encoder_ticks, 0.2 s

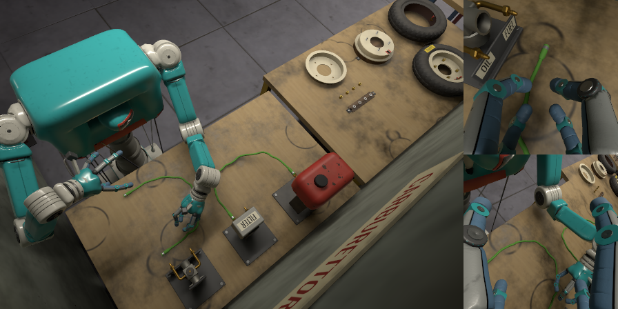R joints 50 28 -5 121 -73 100 -102, 321 -93 308, -24 79 -56, 97 23 -8, 126, tips 0 -73 123, 72 0 123, 0 72 123, -72 0 123. L joints 40 -1 -8 86 41 -87 98, 541 2 83, 25 -69 -68, -48 -70 53, 33, tips 0 23 123, 22 0 123, 0 -23 123, -23 0 123. Torso joints 467. Base. Camera 756 -68 1164, -28 32 -90, 61 79 9
2623,2371,1994,3429,1221,3187,890,126,0,-73,123,72,0,123,0,72,123,-72,0,123,2507,2032,1962,3025,2514,1059,3159,33,0,23,123,22,0,123,0,-23,123,-23,0,123,467,0,0,2048

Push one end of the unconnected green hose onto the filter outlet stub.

2622,2371,1994,3428,1222,3187,889,126,0,-73,123,72,0,123,0,72,123,-72,0,123,2564,1993,1939,2892,2540,1105,3082,33,0,22,123,23,0,123,0,-23,123,-24,0,124,467,0,0,2048
